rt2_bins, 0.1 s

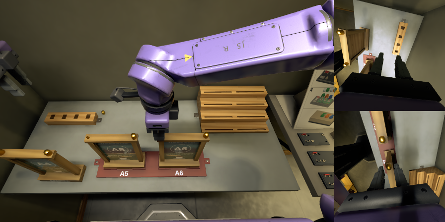R 341 16 258, 0 0 -100, 100 -1 0, 30. L 471 428 302, 0 1 -100, 100 -1 0, 34. Head -1 54. Camera 122 -1 656, 58 -1 -81, -2 -100 0

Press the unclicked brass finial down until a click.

0 128 128 128 128 128 128 174 128 128 128 128 128 128 163 128 128
